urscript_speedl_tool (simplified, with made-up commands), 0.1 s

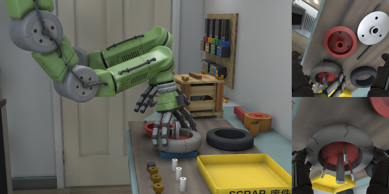R 101 382 1103, 20 97 -16, 64 0 77, 126, tips 19 -82 141, 18 81 141, -18 82 140, -18 -83 140. L 65 331 1259, 7 99 -10, 82 0 58, 126, tips 18 100 127, 18 -102 129, -18 -102 129, -18 102 129. Base. Camera 442, 0 22 98, 100 -1 0

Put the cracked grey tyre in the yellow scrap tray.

right: speedl(in_tool([-0.030, -0.002, -0.106, 0.00, 0.00, 0.00]), a=5)
right: rq_move(0)
right: set_thumb([0.000, 0.000, 0.000])
right: set_index([0.000, 0.000, 0.000])
right: set_middle([0.000, 0.000, 0.000])
right: set_ring([0.000, 0.000, 0.000])
left: speedl(in_tool([0.000, 0.000, 0.000, 0.00, 0.00, 0.00]), a=5)
left: rq_move(0)
left: set_thumb([0.000, 0.000, 0.000])
left: set_index([0.000, 0.000, 0.000])
left: set_middle([0.000, 0.000, 0.000])
left: set_ring([0.000, 0.000, 0.000])
set_base([0.000, 0.000, 0.00])
